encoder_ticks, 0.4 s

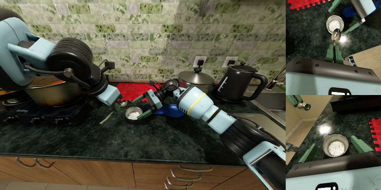R joints 101 14 -65 60 -57 75 -73, 579 50 65, -29 84 -45, 95 33 -1, 110. L joints 166 36 -119 119 -73 59 44, 480 118 164, 31 -18 -93, -51 -86 0, 5. Torso joints 359. Camera 218 4 416, 81 3 -58, 4 -100 0
3203,2202,1308,2728,1402,2898,1216,110,3932,2461,694,3399,1216,2724,2551,5,359

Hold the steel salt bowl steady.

3184,2186,1298,2717,1389,2881,1202,110,3932,2461,694,3399,1216,2724,2551,4,359
